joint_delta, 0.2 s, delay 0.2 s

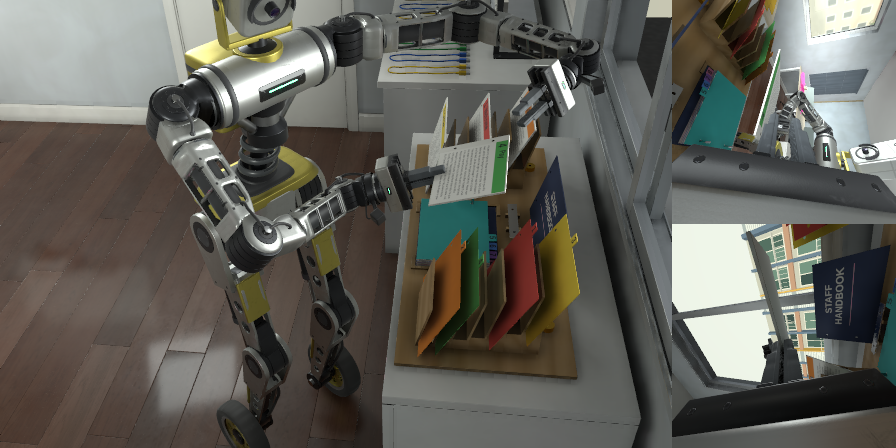R joints 58 7 -108 104 -60 -69 16, 391 165 1057, 71 63 31, 27 16 -95, 3. L joints 88 68 -89 65 -16 93 -24, 464 324 1150, -2 -96 -28, -36 -25 90, 17. Torso joints 468. Base. Camera 1175 -778 1894, -60 51 -62, 67 74 -5

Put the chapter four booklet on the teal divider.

R497546475559634548432497 L558590515619377515492500 B500500500
